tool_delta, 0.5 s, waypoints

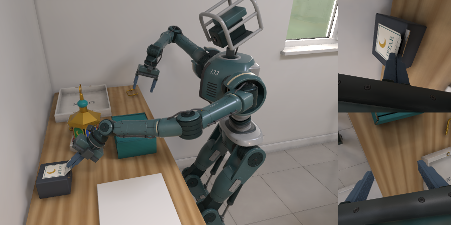R -140 570 1405, -30 95 -9, -91 -32 -26, 88. L -371 657 851, -72 66 -19, 65 75 15, 0. Base. Camera 754, 0 45 89, 100 0 0

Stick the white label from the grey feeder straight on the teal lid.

R500500500 L500499499500500500499
